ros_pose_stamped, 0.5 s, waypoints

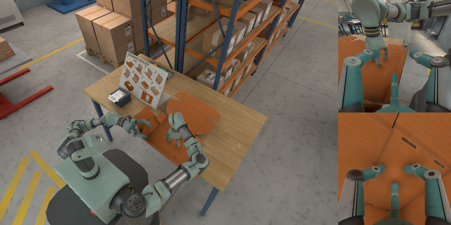R 536 -51 816, 1 0 -100, -100 2 -1, 50, tips 0 -33 146, 29 17 145, -27 16 145. L 405 70 950, 28 -95 -15, -81 -32 49, 74, tips 0 45 147, 39 -22 146, -39 -23 146. Base. Camera -48 -450 1952, 51 39 -76, 62 -78 1
right_pose: {position: {x: 0.5363, y: -0.0515, z: 0.8163}, orientation: {x: -0.701, y: 0.713, z: -0.002, w: 0.004}}
right_gripper: {position: 0.0495}
right_thumb: {thumb_x: 0.0000, thumb_y: -0.0334, thumb_z: 0.1458}
right_index: {index_x: 0.0287, index_y: 0.0166, index_z: 0.1450}
right_middle: {middle_x: -0.0271, middle_y: 0.0164, middle_z: 0.1451}
left_pose: {position: {x: 0.4053, y: 0.0703, z: 0.9495}, orientation: {x: 0.704, y: -0.283, z: 0.403, w: 0.511}}
left_gripper: {position: 0.0741}
left_thumb: {thumb_x: 0.0000, thumb_y: 0.0448, thumb_z: 0.1465}
left_index: {index_x: 0.0390, index_y: -0.0225, index_z: 0.1464}
left_middle: {middle_x: -0.0393, middle_y: -0.0228, middle_z: 0.1463}
base: {forward: 0.0000, left: 0.0000, turn_left: 0.000}

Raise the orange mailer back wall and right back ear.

right_pose: {position: {x: 0.5319, y: -0.0658, z: 0.8407}, orientation: {x: -0.700, y: 0.714, z: 0.000, w: 0.001}}
right_gripper: {position: 0.0527}
right_thumb: {thumb_x: 0.0000, thumb_y: -0.0355, thumb_z: 0.1463}
right_index: {index_x: 0.0297, index_y: 0.0171, index_z: 0.1460}
right_middle: {middle_x: -0.0291, middle_y: 0.0169, middle_z: 0.1461}
left_pose: {position: {x: 0.3979, y: 0.0669, z: 0.9367}, orientation: {x: 0.704, y: -0.283, z: 0.403, w: 0.511}}
left_gripper: {position: 0.0737}
left_index: {index_x: 0.0393, index_y: -0.0220, index_z: 0.1467}
left_middle: {middle_x: -0.0400, middle_y: -0.0224, middle_z: 0.1463}
base: {forward: 0.0000, left: 0.0003, turn_left: 0.000}
